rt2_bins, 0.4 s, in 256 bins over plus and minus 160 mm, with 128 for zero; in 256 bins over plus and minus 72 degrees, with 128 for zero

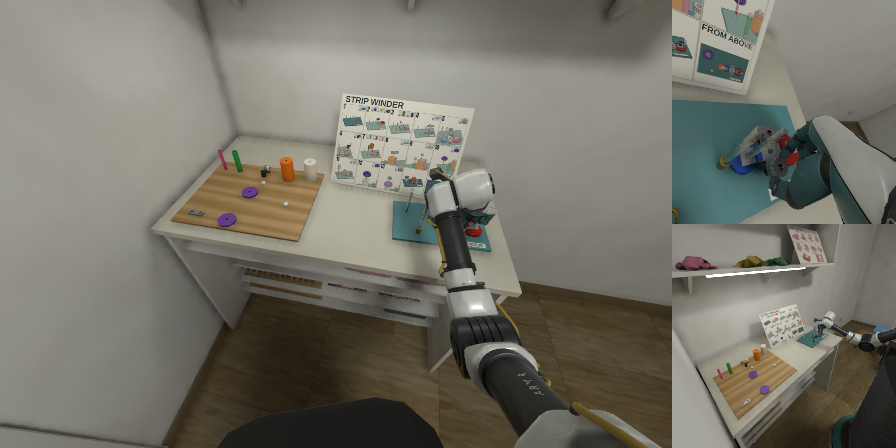R 560 -451 52, -1 0 -100, 51 -86 -1, 15, tips 14 26 124, 15 67 125, 7 45 63, -10 41 56, -22 41 52. Base. Head -8 43. Camera 101 -15 598, 68 -10 -72, -14 -99 1

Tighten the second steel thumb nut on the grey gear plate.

0 128 129 127 128 128 210 215 128 128 128 128 130 128 128 126 132 128 128 133 129 128 130 128 128 128 128 128
